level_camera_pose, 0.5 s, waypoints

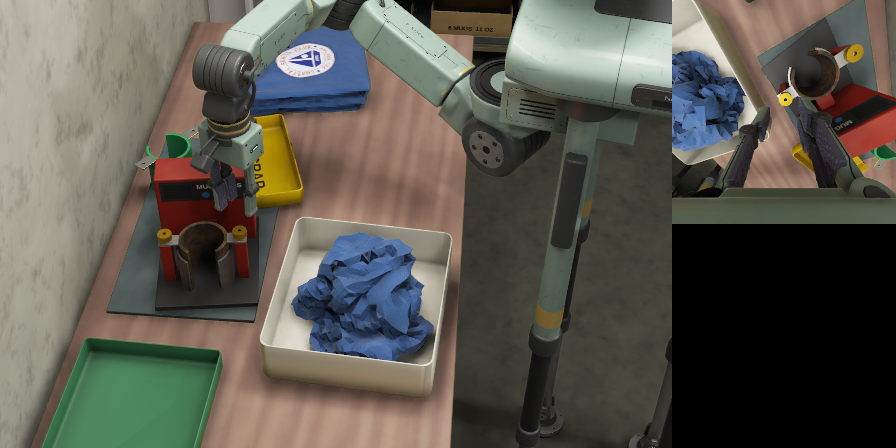R -178 1167 1312, 0 100 0, -84 0 54, 36. Base. Camera 1354, -1 68 73, 100 2 0
R455792578500600500416500554036 B500500500

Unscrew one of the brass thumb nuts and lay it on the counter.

R454793578500600500421500561036
